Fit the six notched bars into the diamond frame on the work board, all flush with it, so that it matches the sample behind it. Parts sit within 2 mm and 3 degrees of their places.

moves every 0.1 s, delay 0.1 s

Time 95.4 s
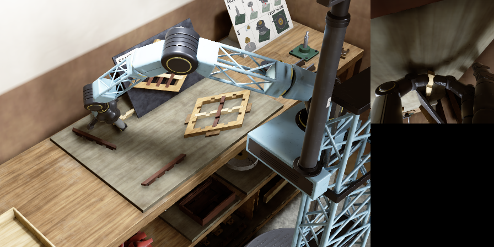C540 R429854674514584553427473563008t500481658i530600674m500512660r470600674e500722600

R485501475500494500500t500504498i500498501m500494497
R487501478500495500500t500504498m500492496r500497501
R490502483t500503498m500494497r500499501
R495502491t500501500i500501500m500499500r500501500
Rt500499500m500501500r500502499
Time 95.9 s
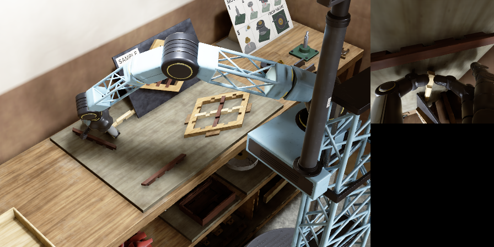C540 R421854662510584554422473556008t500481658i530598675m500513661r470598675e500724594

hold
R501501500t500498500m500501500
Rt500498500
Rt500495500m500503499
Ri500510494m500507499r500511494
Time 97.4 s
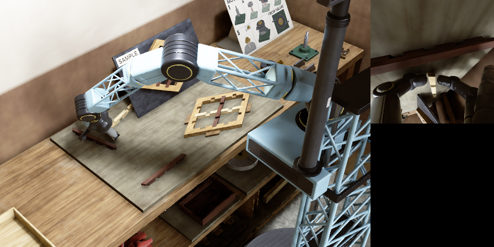C540 R421854661510584554422473556020t500477658i530621660m500521660r470624657e500724594

R507480508490495505500i500504496
R511481513483492508500r500501499
R512486516480491509500r500505496e525453552
R512491516479490509500r500505496e525463555
R512495515479491508500r500503497e524473557
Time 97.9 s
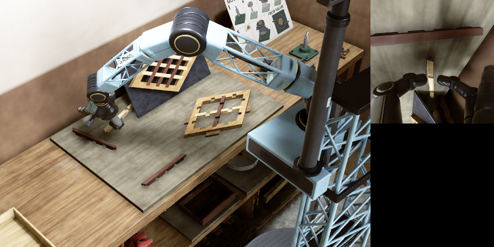C540 R424846665497593538419476553020t500477658i530622660m500521660r470622659e508706607

R513496518481492506500e524480560
R513495518483494505500e523487557
R513496517489496503500r500503497e518491542
R512497515
R507498509
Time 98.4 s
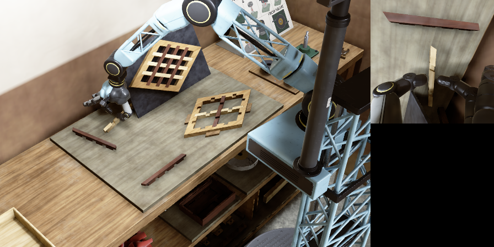C540 R430844673485598510414482548020t500477658i530622660m500521660r470622659e518696632

hold
hold
hold
R498506503
R496514506
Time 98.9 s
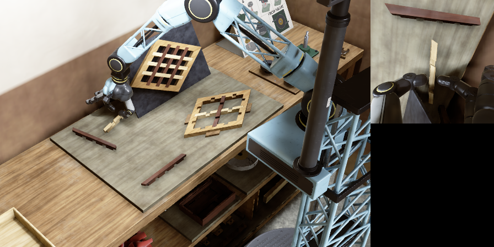C540 R432843675485598508414483548020t500477658i530622660m500521660r470623659e520695635

R496522506500501500500
R496524503
R498518501
R499511500
R501504500
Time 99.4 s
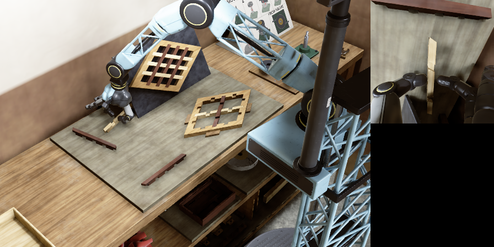C540 R430853677485599508415483549020t500477658i530622660m500521660r470623659e515703637

hold
hold
Rt500501500i500503497m500498500r500502498
Rt500505500m500495500
hold
Rm500495500
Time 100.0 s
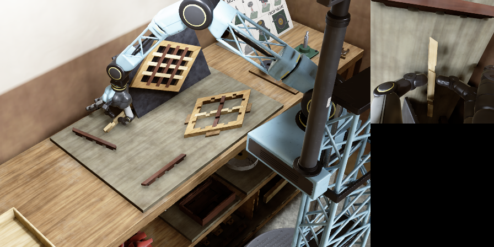C540 R430854677485598508415483549016t500479658i530621660m500518660r470622660e515703637

Rt500503500m500495500
Rt500503500m500495500
Rt500503500m500495500
Rt500500499m500498498
Rt500502498i500501499m500494496r500501499
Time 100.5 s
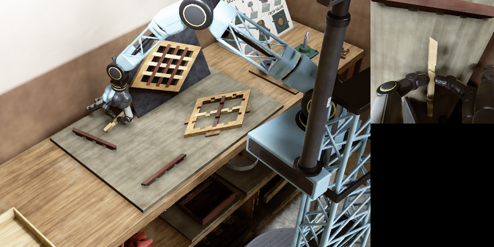C540 R430854677485598508415482549008t500482658i530621661m500514661r470622660e515703637

Rt500504497i500497502m500491494r500496503
Rt500505497i500493505r500493506
Rt500506497i500493505m500490495r500492506
Ri500496503r500494504
Ri500499501r500495503
